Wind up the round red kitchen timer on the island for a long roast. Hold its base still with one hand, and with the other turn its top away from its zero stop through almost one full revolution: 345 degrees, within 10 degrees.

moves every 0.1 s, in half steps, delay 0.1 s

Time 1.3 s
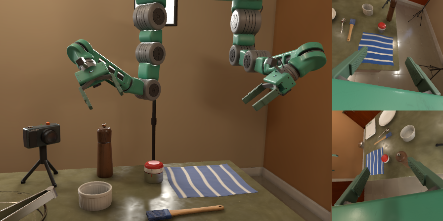C510 R450540508550564442414540470104e478540606 L570540503424564498494496600104e602505597

hold
R505498496500502504500 L493502500501498498500
R512496491498504508500 L480508498500494496500
R528496484498510515500 L461516496500490493500
R542496476500516521500 L439526494499484490500
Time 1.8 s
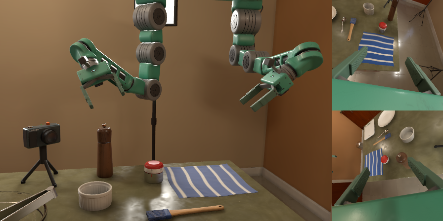C510 R452539506546565440411536471104e479540606 L568541503425566496491496600104e601505598

R553498468498516524500 L423538493497480489500
R560504465498516527500 L414548492496478491500
R564514465500512528500 L412554493496478495500
R566522466500506528472 L413558491494478499474
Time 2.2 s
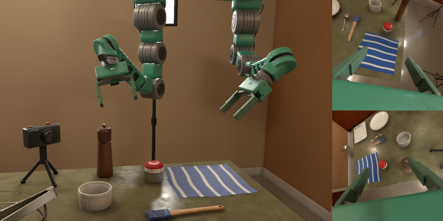C510 R463539500526572436403519482104e484539614 L551550501431571485477498597104e596510604

R564532465500500528500 L414562489494478503500
R562542469504496525500 L418564490493478508500
R558550471507494520500 L421566489494478510500
R556556475511494518500 L420570491494480515500
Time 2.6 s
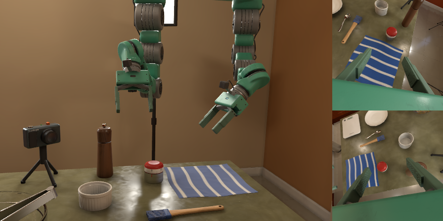C510 R477547493512577437402500481091e482539618 L533563498433568471462501592079e592516609

R549564480513494514500 L423570490493484519500
R545570482514494512500 L426572487491486523500
R538574487515492511500 L429570487489488523500
R528570491517490507500 L436566486488492525500
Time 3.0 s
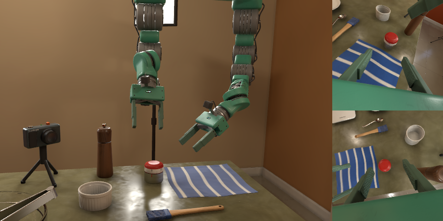C510 R488561489506583445403491477076e480540614 L517578496428557460452500588078e589521610

R522564494517490507500 L446558485489496523500
R516554496515492506500 L458548485488498521500
R510542499513492505500 L470536487491498516500
R504528500508494502500 L481526493494498510500
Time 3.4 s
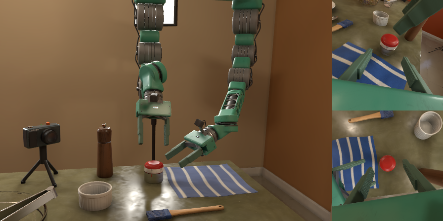C510 R492573488504589454405489470076e480540608 L507588493422543454450500586078e585525605

R502514501504498500500 L490512494496500507500
hold
hold
hold
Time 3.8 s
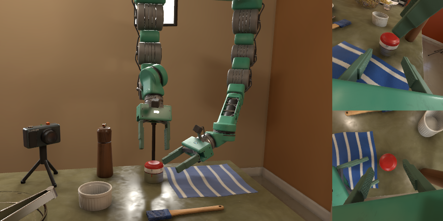C510 R492577488504591458406489467076e480540606 L504592492420538453449500586078e584526602

R500500500502498501500 L498500499
R499506497510496503500 L491502495
R501510494520494505500 L483506490
R499514490528490507500 L472512481
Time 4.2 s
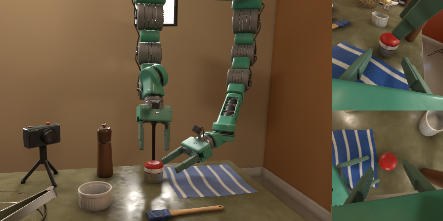C510 R492578488504593463407489465076e481540605 L503592492420538453449500586078e583526601

R499520490533488507500 L464516479
R498526492534486506500 L460518477
R500528493535486504500 L460518477
R500534496530486504500 L464516479
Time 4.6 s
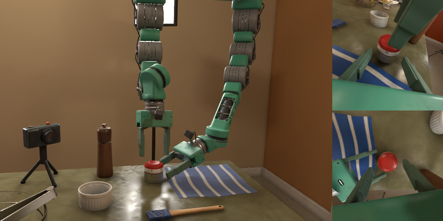C510 R492582486502598482411493456076e482538589 L496595488420537453449500586078e578523592

R499534497524488502500 L470514485500500500460
R499536502513490501500 L480512491500500500460
R500530500504492500460 L488506493500498500460
R502522501500494500460
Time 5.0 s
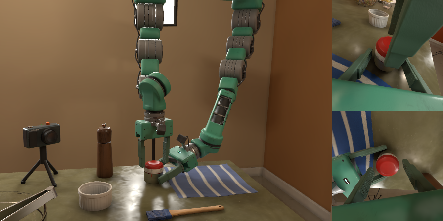C510 R492590485500600500415500447076e483534579 L490598484420537453449500586078e571515581

R500512500500498500460 L499504502501500498460
R500506500 L500502500501500498460
R501500498500500500460 L500500500500500500490
R500500500500500500460 L500500500500500500490
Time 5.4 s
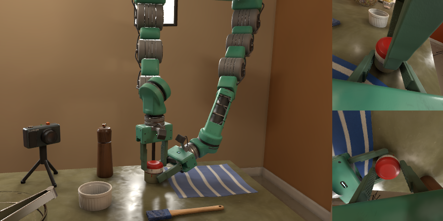C510 R492592485500600500416500445061e483534579 L489598484421538452449500586061e570513579

R500500500500500500490 L500500500500500500490
R500500500500500500490
R500500500499500502490
hold
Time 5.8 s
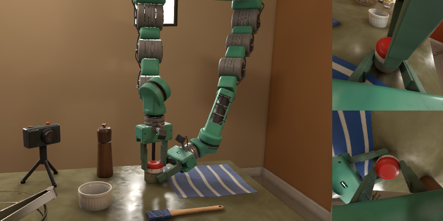C510 R492592485500600500416500445060e483534579 L489598484421538452449500586061e570514579

hold
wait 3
R500500500500516500500
R500500500500538500500
R500500500500564500500
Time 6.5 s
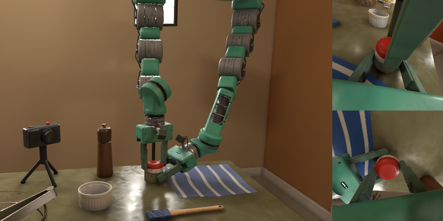C510 R492592485500600500416500446060e483534579 L489598484420537452449500586061e570514579

R500500500500586500500 L500500500500500500500
R500500500500598500500
R500500500500604500500
R500500500500606500500
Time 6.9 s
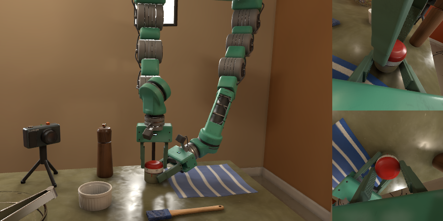C510 R492592485500600500400500504060e483534579 L489598484420538453449500586061e570513579

R501500498500606500500
R501500498500606500500
R501500498500608500500
R502500501500608500500
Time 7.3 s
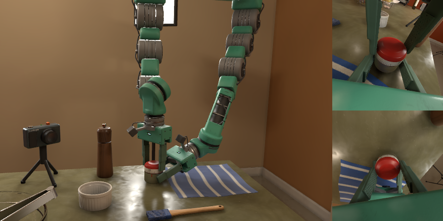C510 R492592485500600500432500573060e483534579 L489598484420538453449500586061e570513579

R503500499500606500500
R503500499500606500500
R501500498500608500500
R501500498500608500500
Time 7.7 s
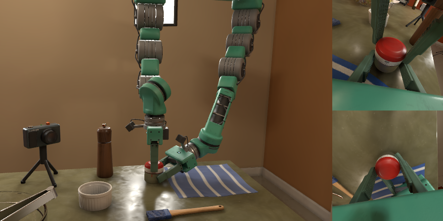C510 R492592485500600500493500600060e483534579 L490598484420538453449500586061e570513579

R501500498500606500500
R501500498500606500500
R501500498500606500500
R501500498498608499500
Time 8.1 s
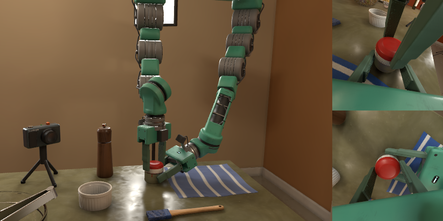C510 R492592485500600500573500569060e483534579 L490598483420538453449500586061e570513579

R501500498498606499500
R501500498500606500500
R501500498500606500500
R501500498498608499500
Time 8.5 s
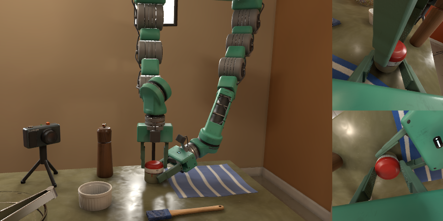C510 R492592485499600500600501497060e483534579 L490598483420538453449500586061e570513579

R500500500498608499500
R499500497498606499500
R499500497498606499500
R499500497498606499500
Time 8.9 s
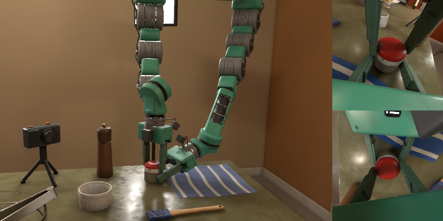C510 R492592485500600500569500427060e483534579 L489598484420538453449500586061e570513579

R500500500498606499500
R500500500498608499500
R501500498500602500500
R501500498500576500500
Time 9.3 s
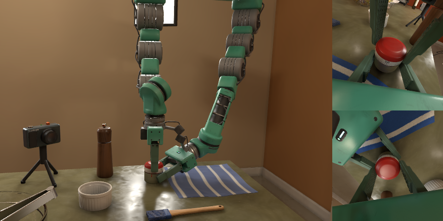C510 R492592485500600500508500400060e483533579 L489598484420538453449500586061e570513579

R501500498498550499500
R500500500498536499500
R498500499498532499500
R498500499500532500500
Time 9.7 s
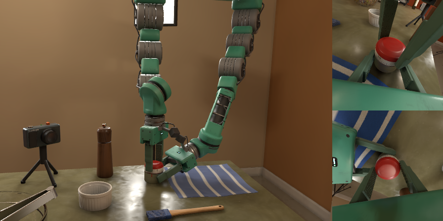C510 R492592485500600500456500410060e483533579 L489598484420538453449500586061e570513579

R499502497500526500500e501482498
R500504496500518500500e501462498
R501502498498512499500e501446503 Le502502501
R500500500497512501500e501448503
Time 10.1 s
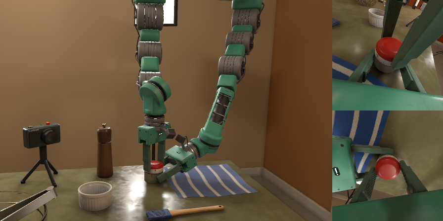C510 R492592485500600501440501420060e483529579 L489598483421538453449500586061e569512578

R500500500497512501500e500454500
R501500498498510499500e501460498
R500500500498506499500
hold
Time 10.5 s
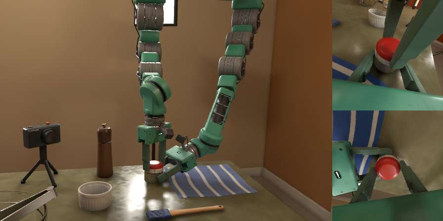C510 R492592485500600500434500425060e483519579 L489598484420538453449500586061e570512578

hold
R501500498500500500514 L500500500500500500515
hold
hold
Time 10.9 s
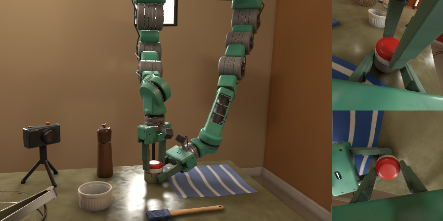C510 R492592485500600500433500426060e483518579 L489598484420538453449500586061e570512578

hold
hold
hold
hold
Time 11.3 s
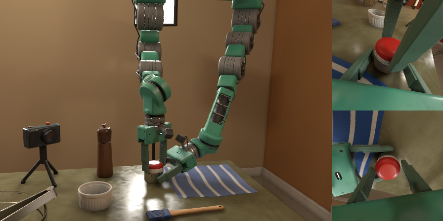C510 R492592485500600500433500426069e483518579 L489598484420538453449500586076e570512578

hold
hold
R500492500e500488500 L503500502e513528521
R500484500e499480502 L512494507e526552547
R500470500494494499500 L525490517504500498500
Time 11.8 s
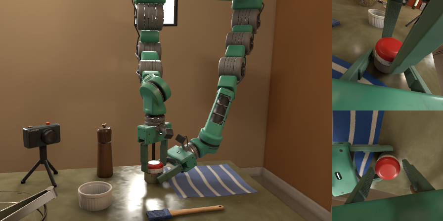C510 R492592485500600500433500426074e483517579 L489598483420537453449501586076e571514580

R500460500489486496530 L536482521505500491528
R501450498481478493500 L544482528509500484500
R503444495473474494500 L546480529513500478500
R501442494466472494500 L547476527515500474500
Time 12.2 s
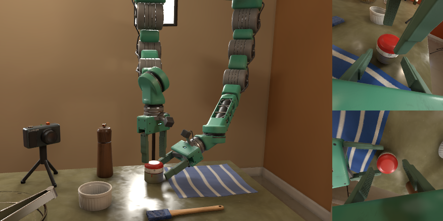C510 R492583485503600492440496420074e482516584 L496595488423544455450500586076e579528596

R500440496465472493500 L546474529516498472500
R499440502465474496500 L543472530516498472500
R499442502464474498500 L540470528516500472500
R498448503466476499500 L535470523515500474500
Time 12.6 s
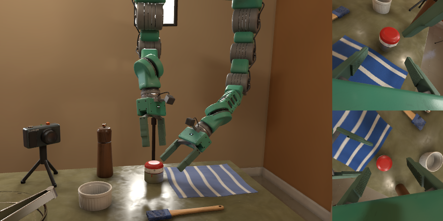C510 R492571484511594469456477413102e481518598 L506590495433563460449500586104e584532606

R496454507470480499500 L529470522513500478500
R498466508479486500500 L519476518512500484500
R498478508486490501500 L512484511509500489500
R498488503 L505492503504500493500
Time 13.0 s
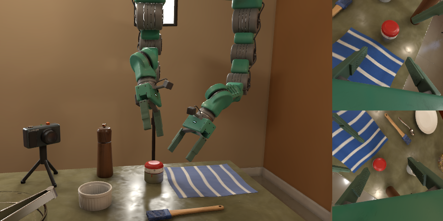C510 R492561486518586452469458414104e480519610 L513584499445576467449500586104e584531608

R499498502497498501500
hold
hold
hold
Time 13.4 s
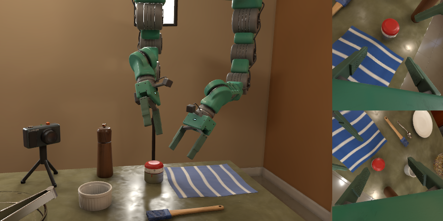C510 R492559486519584449472455415104e480519612 L513582500447579468448500586104e584531607

hold
hold
hold
hold
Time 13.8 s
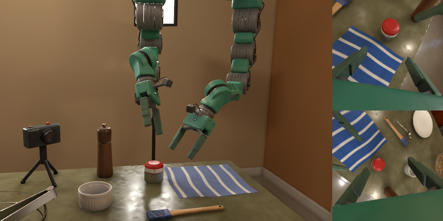C510 R492559486519584449472455415104e480519612 L513583500447579468449500586104e584531607

hold
hold
hold
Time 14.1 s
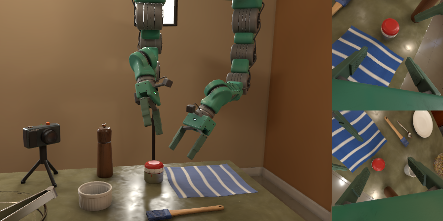C510 R492559486519584449472455415104e480519612 L513583500447579468449500586104e584531607

hold
hold
hold
hold
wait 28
done
